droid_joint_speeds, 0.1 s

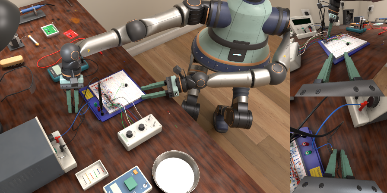R joints 87 51 -46 17 -116 81 -61, 552 -633 16, 39 1 -92, 37 -91 15, 13. L joints 75 -20 -95 61 -129 11 28, 418 -379 20, 22 -93 -28, -97 -23 0, 36. Torso joints 111. Camera 1093 -276 817, -63 -9 -77, -17 98 2

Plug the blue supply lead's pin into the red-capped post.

[0.24, -0.19, -0.06, -0.49, -0.06, 0.02, -0.23, 0.84, 0.00, 0.00, -0.01, -0.01, 0.01, 0.00, 0.00, 0.55, 0.000]
